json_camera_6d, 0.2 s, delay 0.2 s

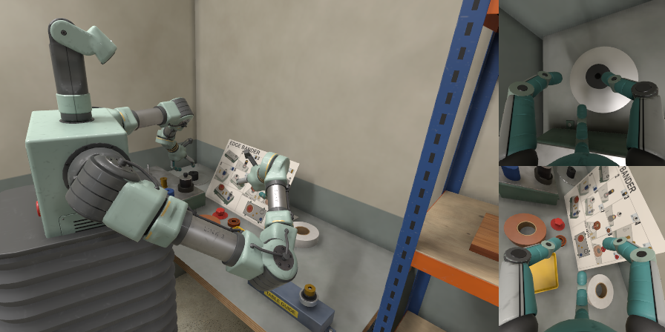R 18 61 1064, -22 23 95, 97 -4 24, 72, tips 0 -44 147, 38 22 147, -38 22 147. L -336 -12 1606, 23 50 83, 91 19 -36, 68, tips 0 42 147, 37 -21 146, -36 -21 147. Base. Camera 1486, 5 -93 -36
{"right": {"position": [0.018, 0.061, 1.064], "rotation": [-0.094, -0.972, 0.216, 0.971, -0.041, 0.236], "gripper": 0.072, "thumb": [0.000, -0.044, 0.147], "index": [0.038, 0.022, 0.147], "middle": [-0.038, 0.022, 0.147]}, "left": {"position": [-0.336, -0.012, 1.606], "rotation": [0.338, -0.844, 0.417, 0.912, 0.186, -0.364], "gripper": 0.068, "thumb": [0.000, 0.042, 0.147], "index": [0.037, -0.021, 0.146], "middle": [-0.036, -0.021, 0.147]}, "base": [0.000, 0.000, 0.000]}

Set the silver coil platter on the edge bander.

{"right": {"position": [0.018, 0.061, 1.064], "rotation": [-0.093, -0.972, 0.216, 0.971, -0.041, 0.236], "gripper": 0.072, "thumb": [0.000, -0.044, 0.146], "index": [0.038, 0.022, 0.147], "middle": [-0.038, 0.022, 0.147]}, "left": {"position": [-0.338, 0.009, 1.626], "rotation": [0.309, -0.863, 0.400, 0.927, 0.179, -0.330], "gripper": 0.069, "thumb": [0.000, 0.043, 0.146], "index": [0.037, -0.021, 0.146], "middle": [-0.036, -0.021, 0.147]}, "base": [0.000, 0.000, 0.000]}
